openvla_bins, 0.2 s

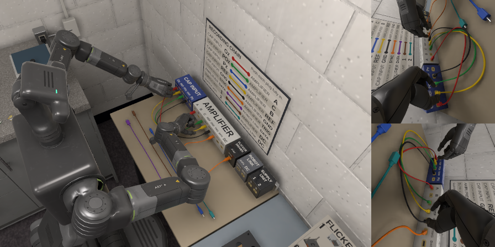R 35 25 1401, 71 35 62, -5 -84 54, 10, tips 15 29 124, 15 65 125, 6 43 74, -10 40 66, -21 39 59. L -89 -151 1535, 42 7 91, -80 -45 40, 10, tips 15 -29 124, 16 -65 125, 7 -43 74, -10 -40 66, -21 -39 60. Base. Camera 1209, 0 -60 -80

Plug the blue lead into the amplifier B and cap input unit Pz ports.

130 155 107 127 143 146 26 128 128 128 128 128 128 128 128 128 128 128 128 128 128 128 121 143 116 131 113 108 26 128 128 128 128 128 128 128 128 128 128 128 128 128 128 128 128 128 128
